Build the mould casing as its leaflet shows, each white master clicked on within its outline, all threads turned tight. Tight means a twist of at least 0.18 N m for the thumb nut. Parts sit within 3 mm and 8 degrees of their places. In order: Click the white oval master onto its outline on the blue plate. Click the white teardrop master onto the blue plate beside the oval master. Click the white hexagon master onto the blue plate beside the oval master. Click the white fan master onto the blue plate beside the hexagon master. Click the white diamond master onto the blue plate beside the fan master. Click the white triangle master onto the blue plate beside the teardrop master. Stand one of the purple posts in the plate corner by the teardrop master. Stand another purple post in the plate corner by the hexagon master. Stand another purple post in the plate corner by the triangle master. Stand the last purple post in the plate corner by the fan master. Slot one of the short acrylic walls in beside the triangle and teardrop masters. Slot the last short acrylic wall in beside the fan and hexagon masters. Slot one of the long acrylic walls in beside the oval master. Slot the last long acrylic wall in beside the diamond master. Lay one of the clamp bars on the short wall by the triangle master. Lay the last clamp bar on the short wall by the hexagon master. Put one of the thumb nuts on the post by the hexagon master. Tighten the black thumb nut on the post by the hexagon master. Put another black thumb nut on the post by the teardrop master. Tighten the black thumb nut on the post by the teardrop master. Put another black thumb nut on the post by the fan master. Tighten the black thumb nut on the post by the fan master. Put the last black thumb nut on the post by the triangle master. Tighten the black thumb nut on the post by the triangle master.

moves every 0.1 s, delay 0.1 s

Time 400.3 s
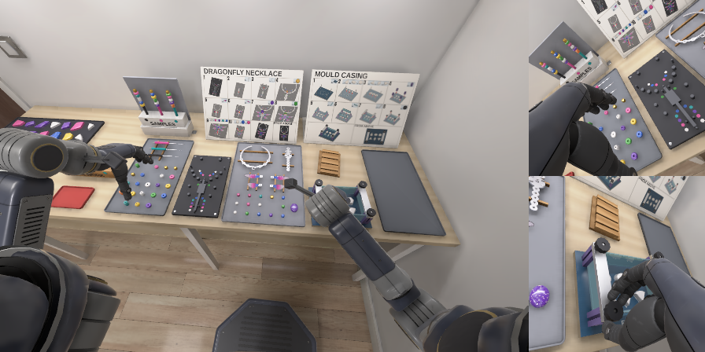C554 R546647324500600500552500586027t514526624i524567625m506568625r490541559l478541554e582629249 L417610328500600499492499400096t515512623i521394624m504394625r487393622l472396602e391607245

R501499499501451500500i500501500r500499505l500500503
R502500499500449501500r500500502l500500502
R502500498499448501500r500500502
R502500498500448501500
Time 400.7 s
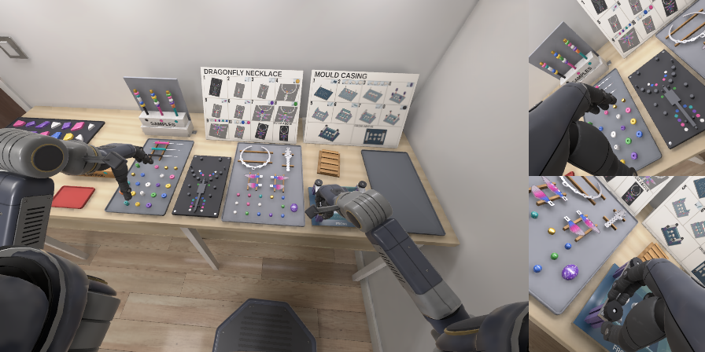C554 R547647325501600500480500598029t515525624i524568625m506569625r490540565l478540558e598621241 L417610328500600499492500400096t515512623i521394624m504394625r487393622l472396602e391607246

R502499499500449501500l501500501
R502498501500449501500
R501498501500449501500l501499501e514470537
R500498501500448501500
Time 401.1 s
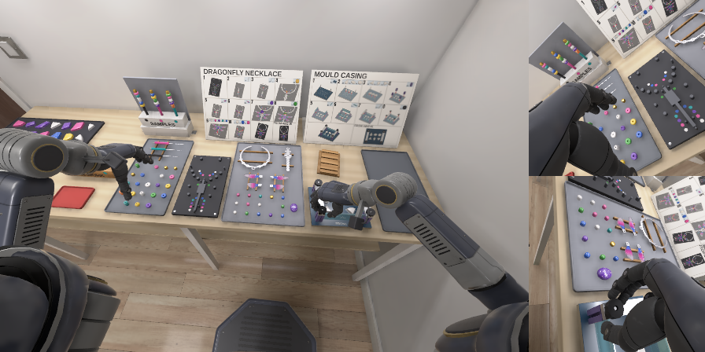C554 R547647324501600500417501555029t515525624i524569625m506569625r490540566l479540559e613605249 L417610328500600500492500400096t515512623i521394624m504394625r487393622l472396602e391607246

R500498501501447501500
R500499501501447501500e488482550
R500499500500447500500
R500499500500446499500
